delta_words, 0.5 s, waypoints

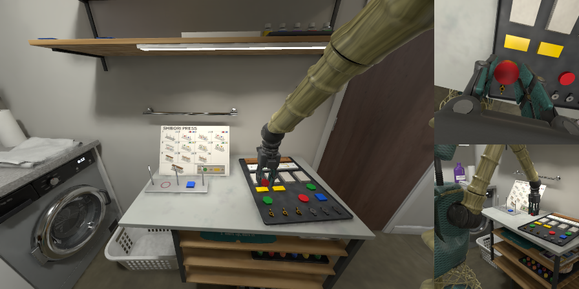R 217 427 528, 1 100 0, 100 -1 -3, 42. Base. Camera 539, 0 43 91, 100 0 0

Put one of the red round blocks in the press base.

R left 177 up 44 away 29 tipaway 0 close 4 B500500500
